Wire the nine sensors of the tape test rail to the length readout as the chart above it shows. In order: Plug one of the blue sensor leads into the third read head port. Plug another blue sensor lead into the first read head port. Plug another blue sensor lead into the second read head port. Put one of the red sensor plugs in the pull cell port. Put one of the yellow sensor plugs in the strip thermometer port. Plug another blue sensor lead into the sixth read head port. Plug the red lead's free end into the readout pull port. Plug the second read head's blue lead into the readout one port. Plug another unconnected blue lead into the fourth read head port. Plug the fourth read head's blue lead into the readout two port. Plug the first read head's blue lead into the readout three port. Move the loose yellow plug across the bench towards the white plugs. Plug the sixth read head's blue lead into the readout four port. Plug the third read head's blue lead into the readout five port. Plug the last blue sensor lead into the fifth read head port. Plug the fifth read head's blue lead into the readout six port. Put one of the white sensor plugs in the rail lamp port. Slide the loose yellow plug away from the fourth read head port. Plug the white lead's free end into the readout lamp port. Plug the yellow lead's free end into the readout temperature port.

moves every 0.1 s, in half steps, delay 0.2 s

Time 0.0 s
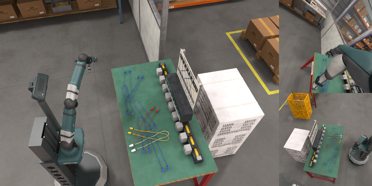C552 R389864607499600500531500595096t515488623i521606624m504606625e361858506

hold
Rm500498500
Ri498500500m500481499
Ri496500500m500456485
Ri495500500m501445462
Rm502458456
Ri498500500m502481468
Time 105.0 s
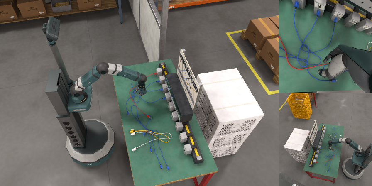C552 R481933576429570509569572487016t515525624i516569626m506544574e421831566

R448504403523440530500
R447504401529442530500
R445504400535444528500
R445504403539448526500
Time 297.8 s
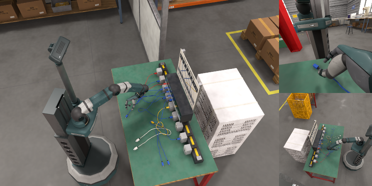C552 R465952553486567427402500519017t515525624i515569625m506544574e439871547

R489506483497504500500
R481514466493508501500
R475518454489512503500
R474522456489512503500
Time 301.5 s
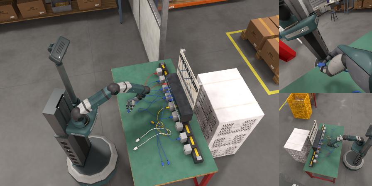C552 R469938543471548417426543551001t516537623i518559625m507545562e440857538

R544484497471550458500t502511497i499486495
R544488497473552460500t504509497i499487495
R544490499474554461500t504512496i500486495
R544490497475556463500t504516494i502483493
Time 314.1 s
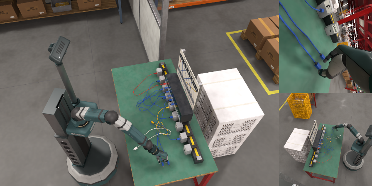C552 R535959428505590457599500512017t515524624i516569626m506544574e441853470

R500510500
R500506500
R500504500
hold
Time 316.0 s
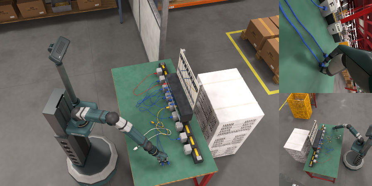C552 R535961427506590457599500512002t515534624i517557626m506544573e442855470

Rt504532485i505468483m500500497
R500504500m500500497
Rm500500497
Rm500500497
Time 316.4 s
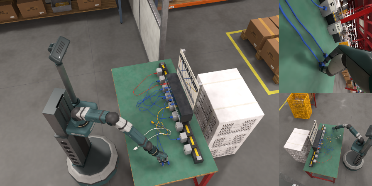C552 R535961428505590457599500512001t515535624i516557626m506544568e442855470

hold
R499490499m500500497
R500468500
R493448501506506500500t505528487i506470485m500500497
R477442505514516500500t504521492i504477490m500500497
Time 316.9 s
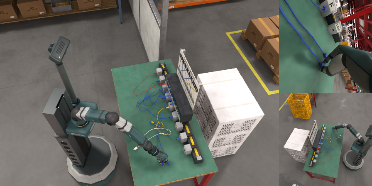C552 R535959428505590457599500512001t515535624i516557626m506544566e441853470

R465454506521522502500t503514496i503484494
R460472508523526503500t502516495i503482493m500501498
R459486509524528505500t502519493i503478491
R457492508524528505500t502515495i502484494
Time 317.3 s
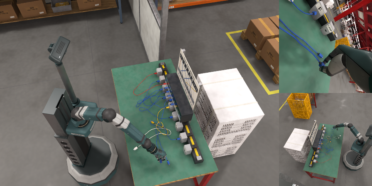C552 R528949430498596471600501496002t515534624i516557626m507545562e437844471

R457494508523528503500
R457496508523530503500t503515495i499484493
R459496509523530503500
R459498509521530505500
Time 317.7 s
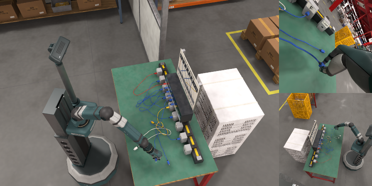C552 R518948432491599489597506475002t515534624i517557626m507545562e433839471

R457498508521528505500
R457498508520530503500
R457498508520530503500
R457498508518530505500
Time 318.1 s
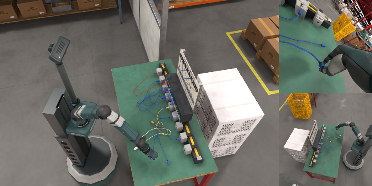C552 R509948435488599506589513456002t515534624i517557626m507545562e429834471

R457500508518530505500
R459504509518532505500
R460512508518532505500
R460526508517530506500
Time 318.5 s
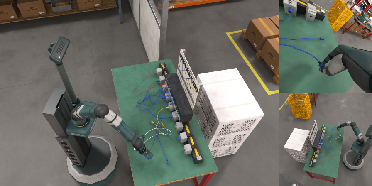C552 R501948437488597519578521441002t515534624i517557626m507545562e426831471

R469536505513522505500
R483542502
R494538500501502501500
R500528500t504515495i502484494m500500501
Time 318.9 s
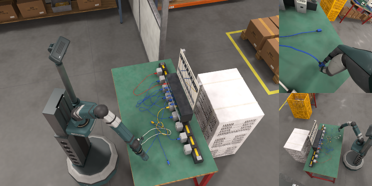C552 R495955438489595530567529432002t515534624i517557626m507545562e426832469

R500518500
R500510500
R500506500
hold
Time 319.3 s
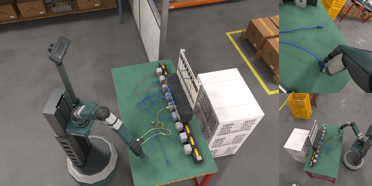C552 R495959438488595530567530432002t517534624i517557626m507545563e428835468

hold
hold
Rt500508498i501492498
Rt500499500i500499500
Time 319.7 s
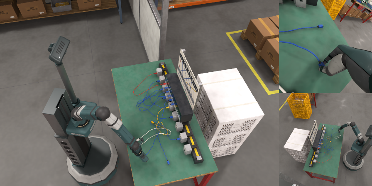C552 R495959438488595530567529432002t518534624i517557626m507545563e428835468

Rt500498500i500502500
Rt500496500i500504500
Rt499491500i499512499m500500502
Rt499491500m500498506
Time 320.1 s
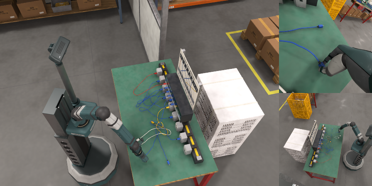C552 R495959438488595530567530432006t517531625i516560626m507545563e428835468

Rt498495500i499507500m500499504
Rt499499500m500499507
Rt499501500i500499500m500500506
Rm500500502
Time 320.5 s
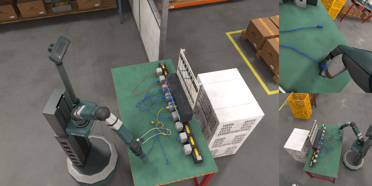C552 R495959438488595530567529432018t516524625i515570626m507543570e428835468

Rm500500502
Rm500500502
hold
hold
R500490500
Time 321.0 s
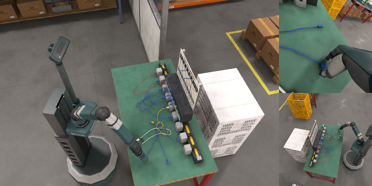C552 R495959438488595530567529432017t515525625i516569626m507543574e428835468

R500470500
R500452500
R500442500
R500446500
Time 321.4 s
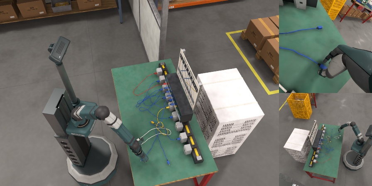C552 R495952438489595530567529432017t515525625i516569626m507543574e426832469

R500460500
R500476500
R500488500
R500494500
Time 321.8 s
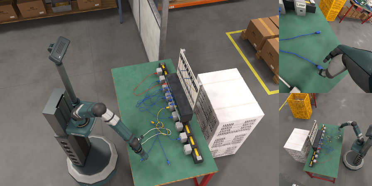C552 R495945438489595530567529432017t515525625i516569626m507543574e422827471

hold
hold
hold
R500480506498488507500
R497458514498472516500
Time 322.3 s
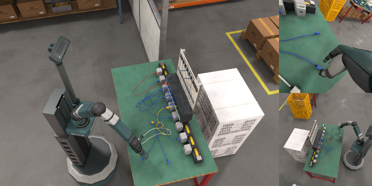C552 R495944438488595530567529432017t515525625i516569626m507543574e422827471

R495450521500458523500
R494456525501446530500
R492470527502440531500
R491482528504438530500
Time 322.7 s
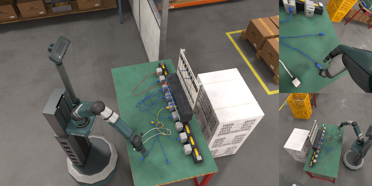C552 R494937441471593524577537448017t515525625i516569626m507543574e421825474

R489492529507438527500
R489496529509440527500
R489500529511438526500
R489500529514438526500
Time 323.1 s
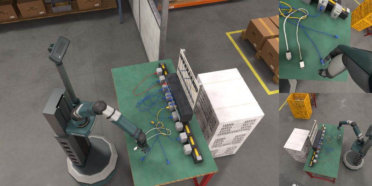C552 R490933447443582505582557491017t515525625i516569626m507543574e426829475

R487502529515438524500
R487502529517440523500
R485502528518440522500
R485502528521440522500
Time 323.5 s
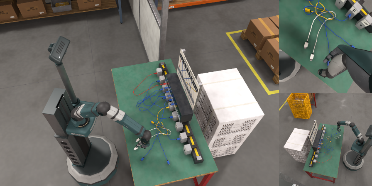C552 R487932452433573486568568527017t515525625i516569626m507543574e431834477

R485502528524440522500
R485502528525442520500
R484500524524450516500
R488500520521460513500
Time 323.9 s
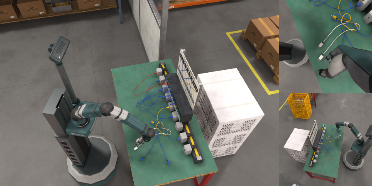C552 R484932457433566467537569562017t515525625i516569626m507543574e436839479

R491500514515472510500
R496502507510482507500
R497500503506490503500
R499500501503496503500
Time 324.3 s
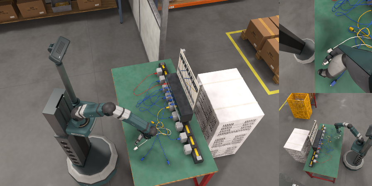C552 R482932460437565457513563577017t515525625i516569626m507543574e438841481

R499500501
hold
hold
hold
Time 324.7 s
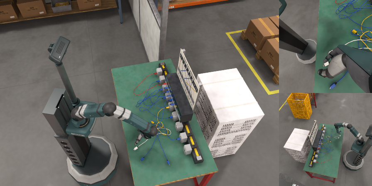C552 R481933461437565457509561579017t515525625i516569626m507543574e439841481

B500500495
B500500481
R500500497 B500500465
B500500456
